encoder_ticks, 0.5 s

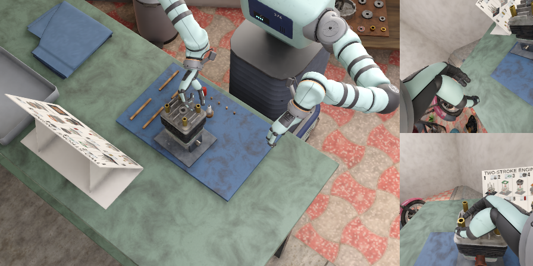R joints 131 52 -108 112 -146 47 -36, 576 29 241, 24 73 -64, 95 -31 0, 13, tips 12 21 104, 12 58 105, 6 37 62. L joints 78 82 -30 105 117 -105 64, 538 306 286, 0 1 -100, -99 17 0, 34, tips 13 -16 104, 17 -63 105, 4 -63 105. Torso joints 180. Base. Camera 1276 623 1719, -37 -31 -87, -62 79 -2
3538,2644,822,3317,384,2583,1639,13,12,21,104,12,58,105,6,37,62,2934,2985,1708,3239,3375,849,2781,34,13,-16,104,17,-63,105,4,-63,105,180,0,0,2048

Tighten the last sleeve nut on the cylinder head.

3539,2643,822,3314,391,2579,1635,7,12,26,104,12,54,105,5,37,62,2935,2985,1708,3239,3375,848,2782,34,13,-16,104,17,-63,105,4,-62,105,180,0,0,2048
